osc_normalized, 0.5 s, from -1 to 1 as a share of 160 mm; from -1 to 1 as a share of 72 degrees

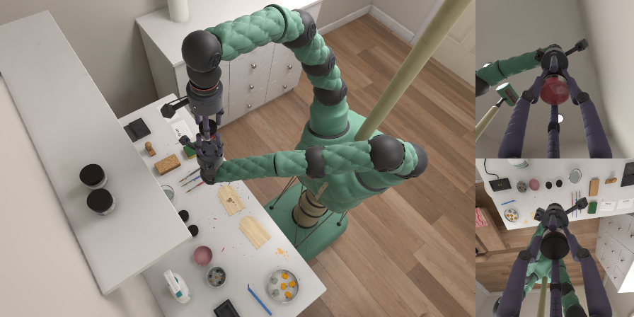R 563 -179 658, 0 0 -100, 41 -91 0, 48. L 563 -179 627, 0 0 100, 100 -3 0, 45. Camera 793 235 1312, -32 -38 -87, -81 58 4

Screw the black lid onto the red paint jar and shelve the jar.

[-0.003, -0.002, 0.000, 0.003, 0.002, 0.079, -0.49, 0.000, 0.000, 0.000, 0.000, 0.000, 0.000, 0.30]
